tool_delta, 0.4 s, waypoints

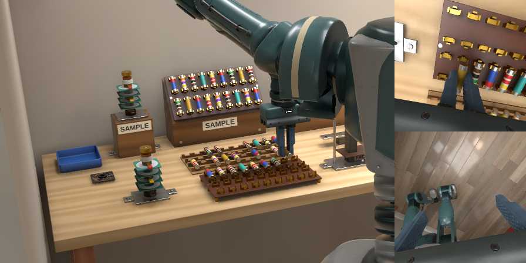R 755 360 1093, 0 100 0, 87 0 -49, 110. L 176 595 1485, 0 100 0, -96 0 -27, 11. Base. Camera 648, -2 34 94, 100 7 0

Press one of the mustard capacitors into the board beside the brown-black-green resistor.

R500500500 L502501502500500501489 B500500500
